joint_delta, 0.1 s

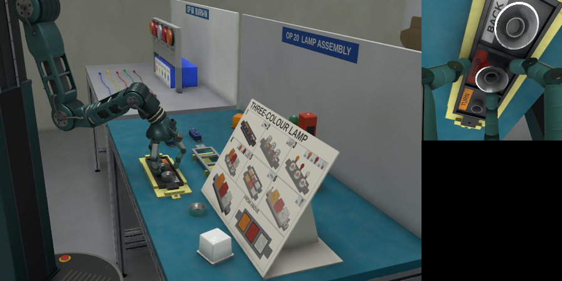R joints 4 7 110 19 -81 153, 468 9 35, 0 0 -100, -90 -44 0, 56, tips 0 -39 152, 31 18 152, -30 17 152. Torso joints 679. Base. Camera 975 -1211 608, -26 90 -35, 96 28 1

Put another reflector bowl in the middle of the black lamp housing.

R499502511499488505502t500502500i501501500m498501500 B500500500
